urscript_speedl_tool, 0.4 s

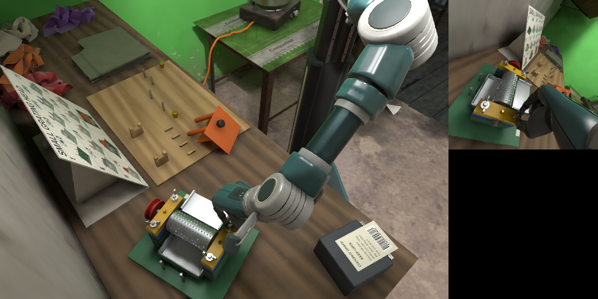R 0 632 316, -1 100 0, -72 0 69, 3, tips 15 33 124, 16 60 125, 7 43 74, -10 40 66, -21 39 60. Base. Camera 1556, -1 77 64, 100 2 0

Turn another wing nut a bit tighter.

speedl(in_tool([0.002, -0.001, 0.002, 0.02, 0.00, 0.73]), a=5)
rq_move(245)
set_thumb([0.000, 0.002, -0.001])
set_index([0.001, -0.003, -0.001])
set_middle([0.000, 0.000, 0.000])
set_ring([0.000, 0.000, 0.000])
set_little([0.000, 0.000, 0.000])
set_base([0.000, 0.000, 0.000])
